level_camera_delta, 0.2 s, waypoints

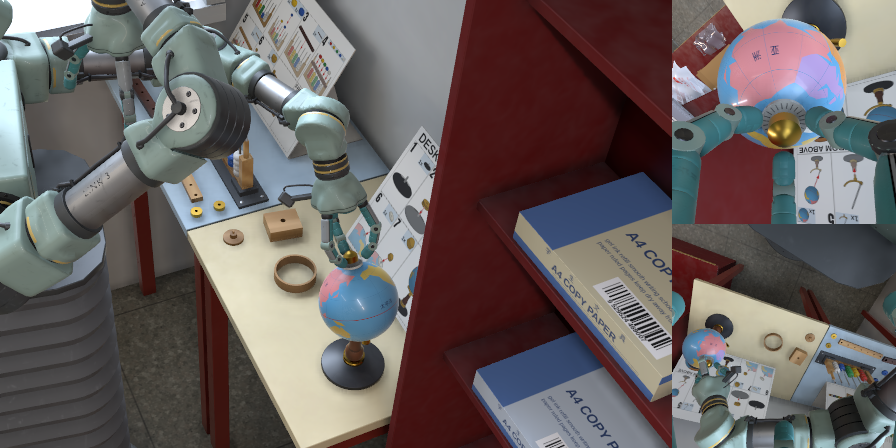R -249 922 1180, 0 100 0, -27 0 96, 142, tips 0 -82 147, 71 41 147, -71 41 147. L 108 1268 1210, 26 90 -34, -37 42 83, 36, tips 0 26 146, 22 -13 147, -22 -13 147. Base. Camera 1533, 5 70 71, 100 -7 0

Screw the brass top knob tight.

R500500500 L500500500496485506501t500501500i500500500m500500500 B500500500
